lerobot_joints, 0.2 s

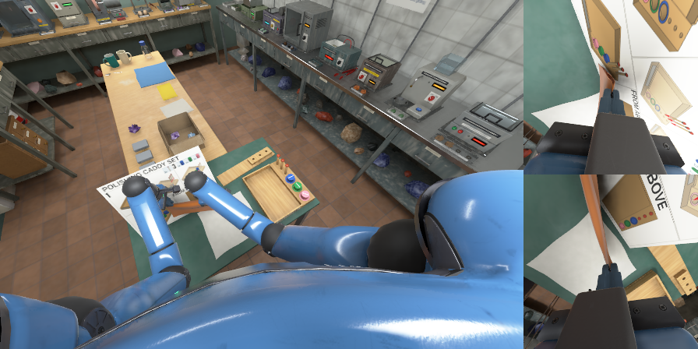R joints -45 25 83 -8 -101 -41, 471 134 147, 17 -2 -98, 98 -10 17, 3. L joints 17 8 107 4 -106 69, 491 323 147, 17 -2 -99, 98 -11 17, 3. Torso joints 836. Base. Head -12 57. Camera 98 -14 869, 53 -11 -84, -21 -98 0
{"right_j1.pos": -45.0, "right_j2.pos": 24.7, "right_j3.pos": 82.9, "right_j4.pos": -7.8, "right_j5.pos": -101.2, "right_j6.pos": -40.9, "right_grip.pos": 3, "left_j1.pos": 16.7, "left_j2.pos": 7.9, "left_j3.pos": 107.2, "left_j4.pos": 4.0, "left_j5.pos": -106.0, "left_j6.pos": 68.5, "left_grip.pos": 3, "t1.pos": 836.1, "forward.pos": 0.0, "left.pos": 0.0, "turn_left.pos": 0.0, "pan.pos": -12.0, "tilt.pos": 57.1}

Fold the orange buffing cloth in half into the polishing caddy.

{"right_j1.pos": -45.0, "right_j2.pos": 24.8, "right_j3.pos": 82.8, "right_j4.pos": -7.9, "right_j5.pos": -101.2, "right_j6.pos": -40.9, "right_grip.pos": 5, "left_j1.pos": 16.6, "left_j2.pos": 7.9, "left_j3.pos": 107.1, "left_j4.pos": 4.0, "left_j5.pos": -106.0, "left_j6.pos": 68.5, "left_grip.pos": 6, "t1.pos": 836.1, "forward.pos": 0.1, "left.pos": -0.1, "turn_left.pos": 0.0, "pan.pos": -12.0, "tilt.pos": 57.1}
